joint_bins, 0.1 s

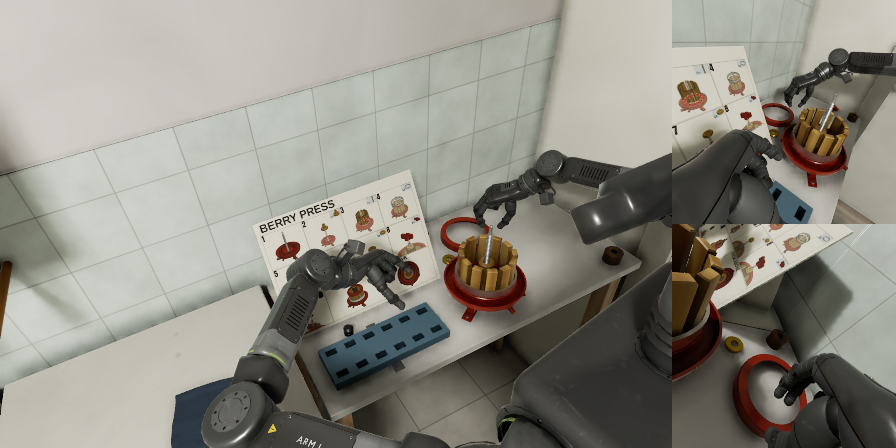R joints 64 60 -73 60 121 -47 -61, 566 -427 65, 11 8 -99, 75 65 13, 31, tips 15 24 124, 24 70 125, 7 70 125, -10 40 66, -21 39 60. L joints 70 30 -75 83 118 -52 3, 457 -31 172, -55 -50 -67, -67 74 0, 59, tips 15 3 124, 15 -97 126, 7 -44 74, -10 -40 66, -21 -39 60. Torso joints 314. Base. Camera -66 387 883, 69 -37 -62, -54 -83 -10

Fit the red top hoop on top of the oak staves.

127 127 128 126 128 128 128 82 128 128 128 128 128 128 128 128 128 128 128 128 128 128 128 128 128 128 128 128 128 128 156 128 128 128 128 128 128 128 128 128 128 128 128 128 128 128 128 128 128 128
